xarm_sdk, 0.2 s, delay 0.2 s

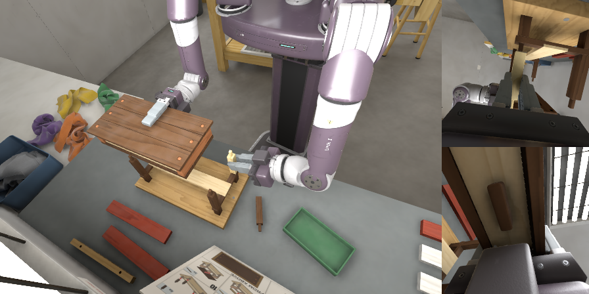R 594 -85 234, 99 17 -1, 1 1 100, 65. L 511 113 130, 16 -92 -35, 98 17 1, 17. Base. Camera 772 357 680, -41 -45 -79, -60 79 -14
right.set_servo_cartesian([593.7, -84.6, 234.2, 90.5, 0.2, 99.5])
right.set_gripper_position(590)
left.set_servo_cartesian([511.3, 112.6, 130.0, 179.1, 69.2, 99.1])
left.set_gripper_position(153)
base.move(0.0, 0.0, 0.0)

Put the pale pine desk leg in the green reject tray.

right.set_servo_cartesian([593.4, -84.5, 236.0, 90.0, 0.2, 99.5])
right.set_gripper_position(227)
left.set_servo_cartesian([517.7, 144.0, 121.1, 157.4, 54.7, 85.9])
left.set_gripper_position(2)
base.move(0.1, 0.0, 0.0)
